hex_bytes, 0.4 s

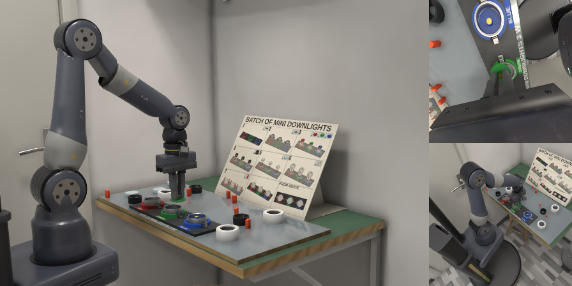R -116 371 1400, 1 100 0, -80 0 -60, 12. Base. Camera 453, 0 16 99, 100 3 0

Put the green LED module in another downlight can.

74586183D800800800FF7800800800
